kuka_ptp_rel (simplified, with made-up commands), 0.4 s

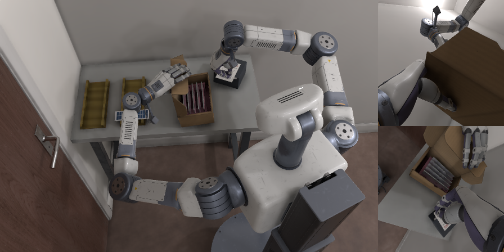R joints 101 28 -82 93 91 -93 0, 536 -97 984, -7 -46 -88, 46 77 -44, 0, tips 16 43 123, 24 51 125, 6 50 125, -10 41 61, -22 41 55. L joints 53 41 -45 86 141 -51 -92, 606 85 960, 35 -77 -54, 15 61 -77, 96, tips 21 10 124, 21 -101 126, 4 -106 125, -13 -106 122, -28 -104 103. Torso joints 567. Base. Camera -284 435 2049, 52 -22 -83, -44 -90 -4

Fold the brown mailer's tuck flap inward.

R: PTP_REL {A1 -0.01, A2 0.05, A3 0.00, A4 0.09, A5 -0.01, A6 0.02, A7 0.04}
L: PTP_REL {A1 0.31, A2 0.04, A3 0.01, A4 0.15, A5 -0.14, A6 0.10, A7 0.47}
L: GRIP(82.8)
L: SET_thumb({thumb_x -5.3, thumb_y 0.6, thumb_z 0.2})
L: SET_index({index_x -0.6, index_y -2.4, index_z -0.6})
L: SET_ring({ring_x -0.5, ring_y 1.5, ring_z 0.2})
